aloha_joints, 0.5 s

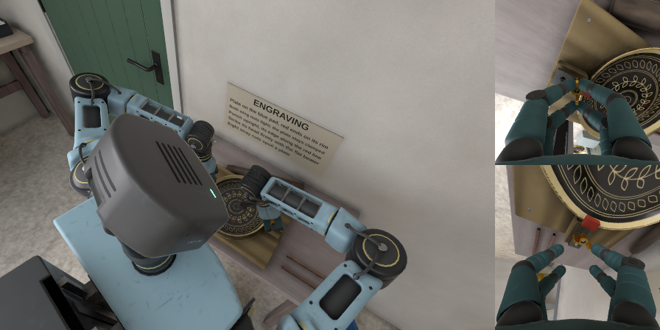R joints 97 15 -102 112 -103 100 -125, 408 -57 133, 30 -34 -89, 75 66 0, 37, tips 18 -27 131, 19 27 131, -19 26 131, -19 -26 131. L joints 105 71 -114 136 -94 76 13, 349 221 105, 3 -5 -100, 63 -77 6, 1, tips 19 8 131, 19 -9 131, -19 -6 130, -19 5 130. Torso joints 676. Base. Camera 20 -158 855, 52 34 -79, 68 -72 13
[1.828, 1.245, -1.985, 2.372, -1.648, 1.334, 0.235, 0.01, 0.019, 0.008, 0.131, 0.019, -0.009, 0.131, -0.019, -0.006, 0.130, -0.019, 0.005, 0.130, 1.699, 0.265, -1.786, 1.954, -1.800, 1.748, -2.179, 0.33, 0.018, -0.027, 0.131, 0.019, 0.027, 0.131, -0.019, 0.026, 0.131, -0.019, -0.026, 0.131, 0.676, 0.000, 0.000, 0.000]

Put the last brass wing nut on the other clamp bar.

[1.828, 1.245, -1.985, 2.372, -1.650, 1.334, 0.235, 0.07, 0.019, 0.012, 0.131, 0.019, -0.013, 0.131, -0.019, -0.010, 0.130, -0.019, 0.008, 0.130, 1.699, 0.264, -1.786, 1.953, -1.799, 1.748, -2.180, 0.33, 0.018, -0.027, 0.131, 0.019, 0.027, 0.131, -0.019, 0.026, 0.131, -0.019, -0.027, 0.131, 0.676, 0.000, 0.000, 0.000]
